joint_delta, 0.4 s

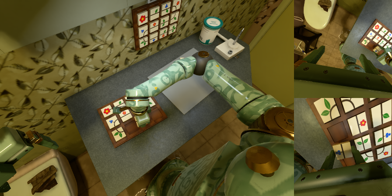R joints 87 27 -85 109 -137 115 -21, 423 -78 64, 0 -1 -100, 90 -44 1, 51. L joints 135 43 -103 92 164 -128 95, 464 238 320, 0 0 -100, 0 -100 0, 110. Torso joints 341. Base. Camera 244 69 682, 33 -35 -88, -74 -67 -1

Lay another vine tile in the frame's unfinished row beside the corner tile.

R504413478403511462424497 B500500500
